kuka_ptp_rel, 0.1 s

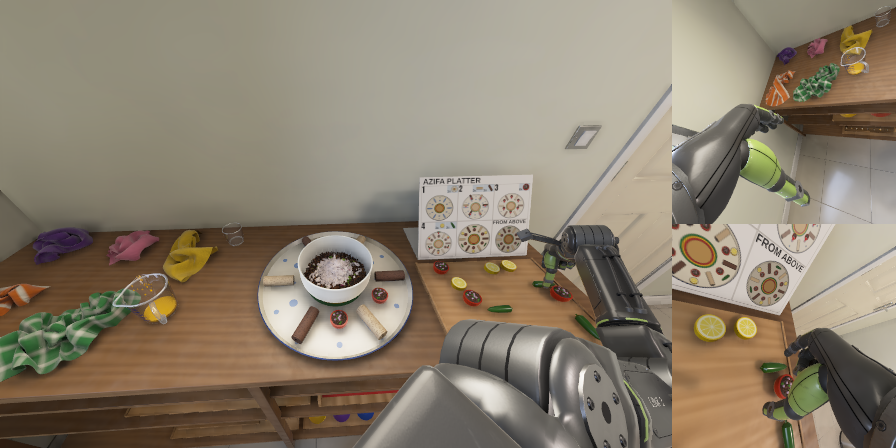R joints -47 44 79 77 37 -69 13, 24 -816 96, -18 -4 -98, 26 -96 -1, 50, tips 15 2 124, 15 92 126, 7 44 74, -10 40 66, -21 39 59. L joints 49 112 -5 108 113 -90 15, 289 438 469, 0 0 -100, -100 0 0, 96, tips 15 12 123, 21 -106 124, 4 -106 125, -13 -107 122, -28 -104 102. Torso joints 462. Base. Head -40 37. Camera 85 -57 615, 61 -51 -60, -64 -77 0

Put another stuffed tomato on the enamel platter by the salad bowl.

R: PTP_REL {A1 -0.06, A2 0.98, A3 -0.08, A4 -3.93, A5 -1.44, A6 1.60, A7 -0.25}
R: GRIP(50.5)
L: PTP_REL {A1 -0.08, A2 -0.01, A3 0.04, A4 -0.01, A5 -0.01, A6 0.02, A7 0.00}
